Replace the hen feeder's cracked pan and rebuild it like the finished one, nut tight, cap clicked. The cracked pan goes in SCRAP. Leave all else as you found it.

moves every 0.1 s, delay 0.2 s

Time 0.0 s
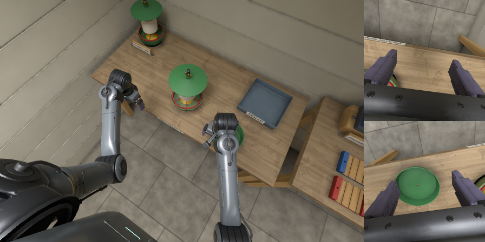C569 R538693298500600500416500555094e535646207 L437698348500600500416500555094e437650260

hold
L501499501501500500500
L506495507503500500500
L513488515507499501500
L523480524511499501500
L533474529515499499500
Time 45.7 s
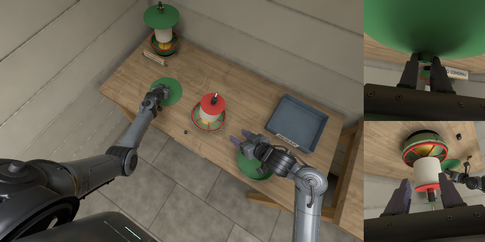C569 R558672296468571563411500454050e576641181 L476720388521564574404500528024e446647267

hold
hold
hold
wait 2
L500499498
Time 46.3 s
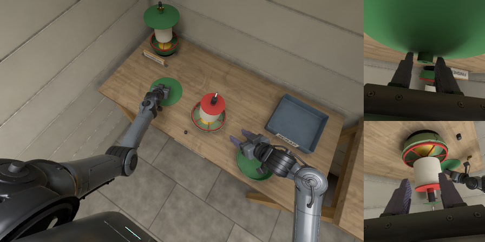C569 R558672296468571563411500454050e576641181 L476720388521564574404500528046e446647267

L498492491
L496485482
L500479474500501500500
L507473471500504500500
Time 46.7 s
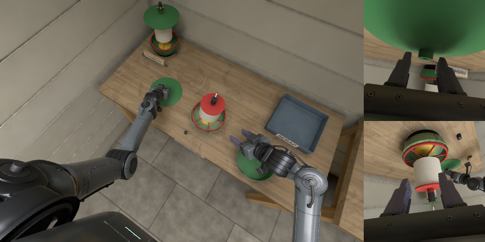C569 R558672296468571563411500454050e576641181 L475717385521564574404500528046e446648264

L519468472499506501500e506504467
L529467475499508501500
L534467476499509500500
L533467476499509500500e494502484
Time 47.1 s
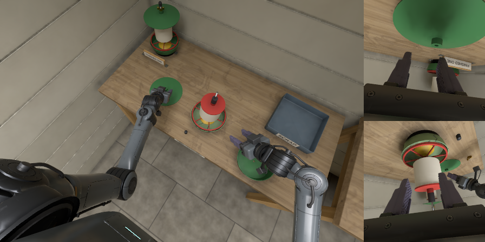C569 R558672296468571563411500454050e576641181 L480704373525565571406500534046e446651249

L533467475499509501500e491502487
L532467475499510501500e495501489
L534467475499510500500e491501494
L534467475500509500500e491501497
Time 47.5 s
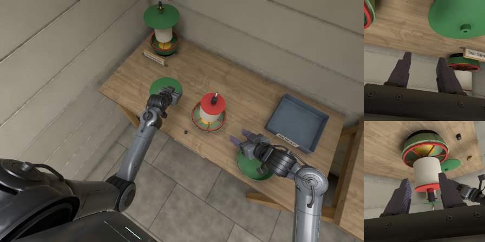C569 R558672296468571563411500454050e576641181 L495690362534567566411499547046e446651241

L532467475500509500500
L533467475499510500500
L535468474499510500500
L535469474500509499500
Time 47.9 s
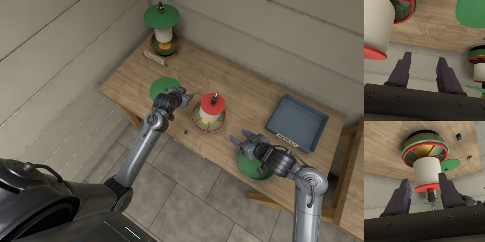C569 R558672296468571563411500454050e576641181 L509675350543567560419499559046e443652238

L535475473500509499500
L534481473500509500500
L529489478501507500500
L521495484500505500500
